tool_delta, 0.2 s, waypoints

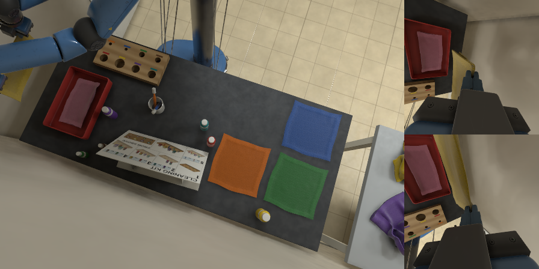R -658 774 510, -47 87 15, -83 -50 25, 4. L -718 773 320, -47 87 15, -83 -50 26, 5. Base. Camera 1188, 0 98 18, 100 0 0

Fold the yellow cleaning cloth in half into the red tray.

R500497504500501499496 L500497504500501499495 B500500500
